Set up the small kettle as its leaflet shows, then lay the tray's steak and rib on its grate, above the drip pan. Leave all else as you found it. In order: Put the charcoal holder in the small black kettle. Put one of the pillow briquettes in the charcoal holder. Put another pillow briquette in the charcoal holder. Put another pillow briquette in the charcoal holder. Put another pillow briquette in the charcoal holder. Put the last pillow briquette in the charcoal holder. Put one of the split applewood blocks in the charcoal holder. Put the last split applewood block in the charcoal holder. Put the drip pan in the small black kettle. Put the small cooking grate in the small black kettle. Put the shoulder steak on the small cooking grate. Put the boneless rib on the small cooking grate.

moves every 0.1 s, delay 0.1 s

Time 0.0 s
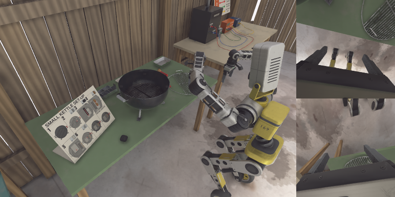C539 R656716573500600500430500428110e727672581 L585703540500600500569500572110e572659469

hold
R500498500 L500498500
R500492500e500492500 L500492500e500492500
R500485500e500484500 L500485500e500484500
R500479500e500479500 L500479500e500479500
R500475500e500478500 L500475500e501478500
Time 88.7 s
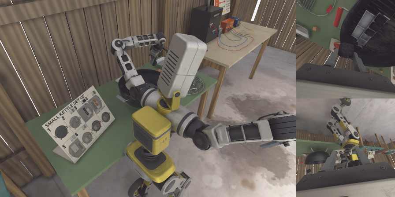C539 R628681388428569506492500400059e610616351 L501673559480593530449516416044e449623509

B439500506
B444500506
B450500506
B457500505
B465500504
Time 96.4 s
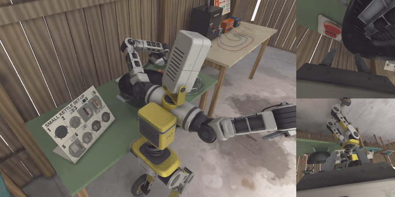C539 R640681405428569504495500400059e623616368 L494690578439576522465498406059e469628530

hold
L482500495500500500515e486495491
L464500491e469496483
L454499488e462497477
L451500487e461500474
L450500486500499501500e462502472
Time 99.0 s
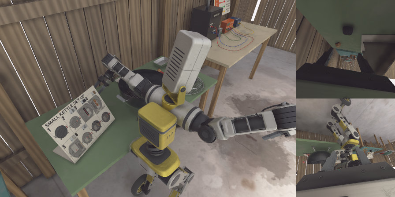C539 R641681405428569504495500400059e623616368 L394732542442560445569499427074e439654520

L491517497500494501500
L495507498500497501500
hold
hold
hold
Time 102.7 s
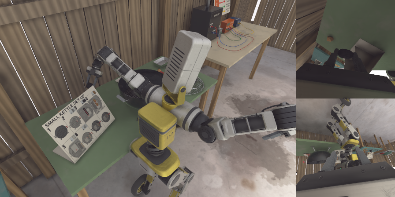C539 R641681405428569504495500400059e623616368 L390709539465584458592523469044e438629505

L511492507496516493500
L511491507496517493500
L512492507496517493500
L512491508496517493500
L512492508495517493500e498498495
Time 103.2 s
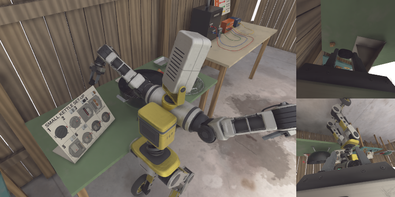C539 R641681405428569504495500400059e623616368 L396705543464586463580508441044e439626502

L512492508495517494500
L512492507496517494500
L512491507496517494500
L512491507496517494500
L512492508496517494500
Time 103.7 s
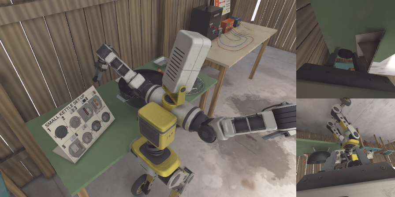C539 R641681405428569504495500400059e623616368 L403700547463587468557494418044e439624500

L512491508496517494500
L512491507495517495500
L512491507495517495500
L512491508496517495500
L512491508496517495500
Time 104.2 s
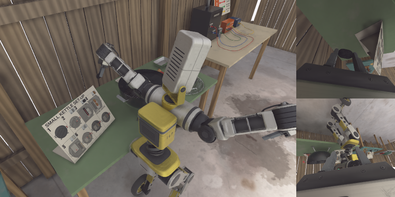C539 R641681405428569504495500400059e623616368 L409695552463589473526482405044e439623498

L512492507496517496500
L512492507495517496500
L512491508495518496500e498502499
L512491508496518496500
L512492507496517496500
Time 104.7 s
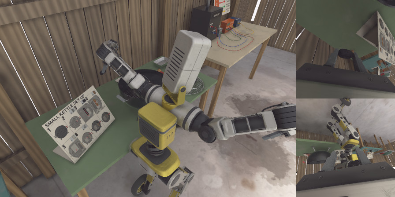C539 R641681405428569504495500400059e623616368 L416690556462590478492473404044e439623498

L512491507496517496500
L512491508495518497500
L512491508495518497500
L512492508496518497500
L512492507496518497500
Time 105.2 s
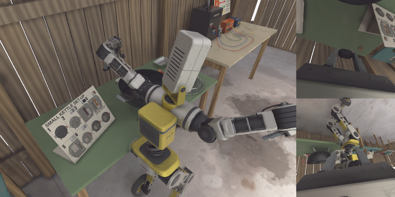C539 R641681405428569504495500400059e623616368 L422685560462591484459467415044e439622498

L512491507495517497500
L512491508495517498500
L509494506497514498500
L504497502
hold
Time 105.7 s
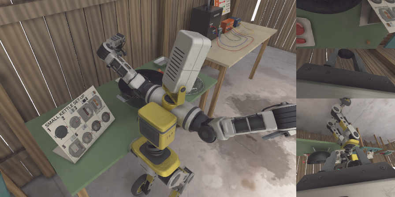C539 R641681405428569504495500400059e623616368 L428681564462592489435464433044e440622499

L500500500500500500500
hold
L503498502499504500500
L508496504497511499500
L512495505496516499500
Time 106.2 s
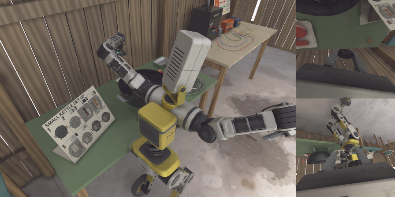C539 R641681405428569504495500400059e623616368 L429680565462592490429464439044e440622499

L515497504496518499500
L516499503495518499500
L517500503495518498500
L516500502495518498500
L516500502496518499500
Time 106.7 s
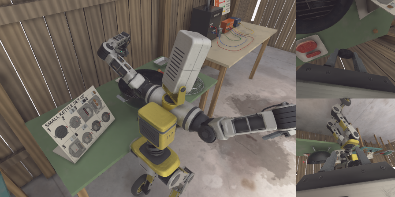C539 R641681405428569504495500400059e623616368 L438680567461592495412462470044e440623500

L517500502496518500500
L517500502496518500500
L517500502495518499500
L516500502495518499500
L516500502496518500500
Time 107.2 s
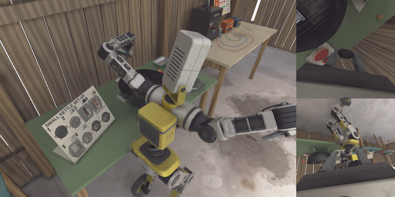C539 R641681405428569504495500400059e623616368 L447680568462592501408462505044e440623502

L516500502496518501500
L516500503496518501500
L517500503495518501500
L517500502495518501500
L516500502496518501500
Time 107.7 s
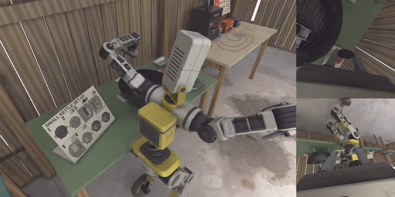C539 R641681405428569504495500400059e623616368 L456680570461592506416462540044e441624504

L516500502496518501500
L516500502495518501500
L517500502495518502500
L517500502496518502500
L515501501496518502500
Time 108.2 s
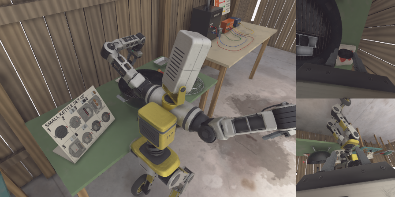C539 R641681405428569504495500400059e623616368 L465680571461592512436465569044e443625507

L514503499496517502500
L512507497496517503500
L509509494496518503500
L508511492495518503500
L508511492495518503500
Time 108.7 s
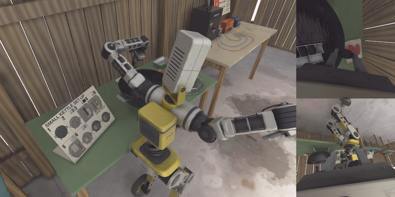C539 R641681405428569504495500400059e623616368 L471683569462591517465469588044e442626508

L508512493496518503500
L507512492496517503500
L507511491496517504500
L508511492496518504500
L508512492495518504500
